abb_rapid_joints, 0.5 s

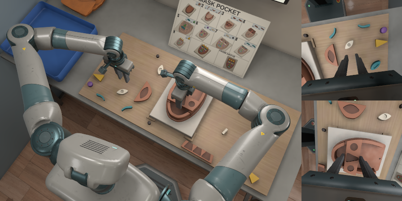R joints 83 18 -88 108 -97 91 0, 524 -2 95, 0 0 -100, 100 -1 0, 61. L joints 93 58 -104 124 85 -80 66, 494 297 87, 0 0 -100, 0 100 0, 28. Torso joints 688. Base. Camera 66 -211 1264, 30 26 -92, 51 -86 -8
T_ROB_R: MoveAbsJ [82.6,18.0,-88.3,107.6,-97.0,91.4,-0.3], vmax, fine, tool0;
T_ROB_R: g_MoveTo 60.6;
T_ROB_L: MoveAbsJ [93.4,57.8,-104.1,123.5,85.2,-79.5,65.8], vmax, fine, tool0;
T_ROB_L: g_MoveTo 28.5;
Set_torso [688.2];
Set_base [0.0,0.0,0.0];

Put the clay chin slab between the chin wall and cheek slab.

T_ROB_R: MoveAbsJ [85.2,25.4,-85.7,119.3,-92.9,93.8,3.9], vmax, fine, tool0;
T_ROB_L: MoveAbsJ [90.6,45.8,-103.1,123.7,83.1,-79.2,78.3], vmax, fine, tool0;
